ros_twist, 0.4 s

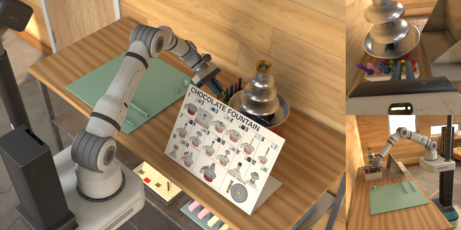R 688 13 126, 3 -82 -57, -100 -3 -1, 11. Base. Camera -453 -906 1384, 50 53 -68, 71 -71 -3

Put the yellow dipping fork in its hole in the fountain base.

twist: {linear: {x: 0.000, y: 0.000, z: 0.002}, angular: {x: -0.01, y: 0.00, z: 0.01}}
gripper: {position: 0.026}
cmd_vel: {linear: {x: 0.000, y: 0.000}, angular: {z: 0.000}}
